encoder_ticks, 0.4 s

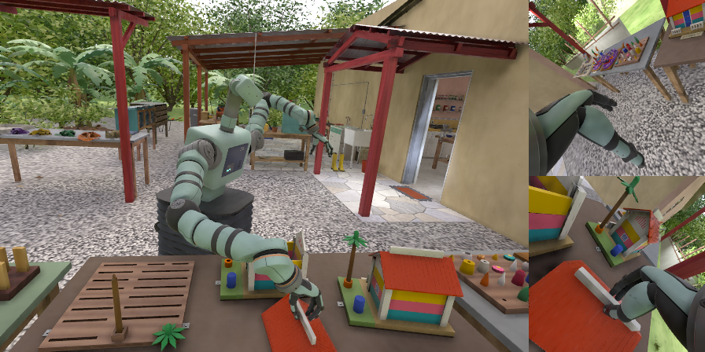R joints 42 66 -14 61 115 -78 -28, 587 -490 782, 0 0 -100, 81 59 0, 17, tips 13 25 104, 17 54 105, 3 55 105. L joints 42 137 -24 130 119 -46 49, 435 353 1020, 0 0 -100, -100 0 0, 81, tips 13 10 103, 18 -89 104, 3 -90 105. Torso joints 156. Base. Camera 679 -1042 1280, -35 90 -27, 92 38 6
2527,2795,1887,2743,3358,1162,1728,17,13,25,104,17,54,105,3,55,105,2523,3609,1770,3523,3407,1530,2609,81,13,10,103,18,-89,104,3,-90,105,156,0,0,2048

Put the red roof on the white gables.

2523,2782,1887,2728,3349,1173,1708,0,13,31,104,17,46,105,3,47,105,2521,3608,1771,3523,3406,1530,2610,81,13,10,103,18,-89,104,3,-90,105,156,0,0,2048
